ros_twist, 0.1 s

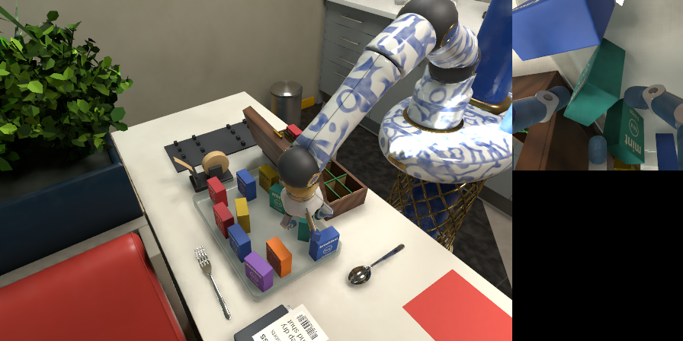R 541 30 84, -31 -27 -91, 65 -76 0, 55, tips 0 -36 146, 30 18 146, -30 18 146. Base. Camera 884 426 674, -36 -66 -66, -86 51 -4

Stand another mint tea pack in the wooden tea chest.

twist: {linear: {x: -0.004, y: 0.000, z: -0.042}, angular: {x: 0.00, y: 0.00, z: 0.00}}
gripper: {position: 0.057}
thumb: {thumb_x: 0.000, thumb_y: 0.000, thumb_z: 0.000}
index: {index_x: 0.000, index_y: 0.000, index_z: 0.000}
middle: {middle_x: 0.000, middle_y: 0.000, middle_z: 0.000}
cmd_vel: {linear: {x: 0.000, y: 0.000}, angular: {z: 0.00}}
